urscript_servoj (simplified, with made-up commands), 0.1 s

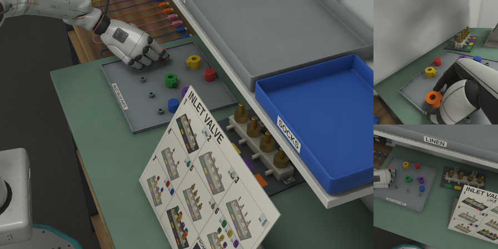R joints -52 25 100 -85 68 148, 626 400 31, 59 30 -75, 49 -87 3, 23, tips 22 36 176, 22 99 178, 9 61 105, -14 57 94, -31 56 85. Torso joints 320. Base. Camera 407 -1131 1130, 14 72 -68, 98 -22 -3
servoj([-0.9064, 0.4389, 1.7400, -1.4814, 1.1797, 2.5830])
rq_move(212)
set_thumb([0.022, 0.036, 0.176])
set_index([0.022, 0.099, 0.178])
set_middle([0.009, 0.061, 0.105])
set_ring([-0.014, 0.057, 0.094])
set_little([-0.031, 0.056, 0.085])
set_torso([0.320])
set_base([0.000, 0.000, 0.0000])

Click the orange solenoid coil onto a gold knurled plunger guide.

servoj([-0.9055, 0.4371, 1.7426, -1.4819, 1.1742, 2.5827])
rq_move(253)
set_thumb([0.023, 0.057, 0.171])
set_index([0.024, 0.078, 0.173])
set_middle([0.009, 0.061, 0.101])
set_ring([-0.014, 0.058, 0.090])
set_little([-0.030, 0.055, 0.082])
set_base([0.000, 0.000, 0.0001])
